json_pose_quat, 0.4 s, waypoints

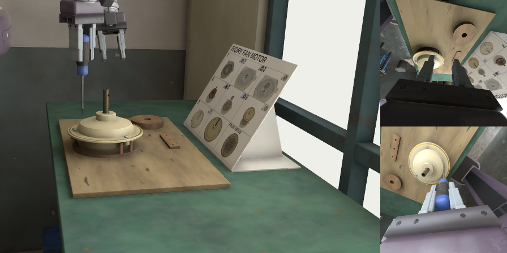R 308 -23 1068, 0 1 -100, -75 -66 0, 27. L 418 233 1029, 8 -44 -89, 100 0 9, 42. Base. Camera 199 -1208 1238, 29 92 -27, 96 -29 6
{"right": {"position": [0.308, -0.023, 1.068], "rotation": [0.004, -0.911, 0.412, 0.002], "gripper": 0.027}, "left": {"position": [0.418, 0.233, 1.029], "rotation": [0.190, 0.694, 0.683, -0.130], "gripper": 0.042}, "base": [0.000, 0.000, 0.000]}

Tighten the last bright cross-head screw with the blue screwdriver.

{"right": {"position": [0.287, -0.005, 1.048], "rotation": [0.003, -1.000, -0.020, -0.001], "gripper": 0.000}}
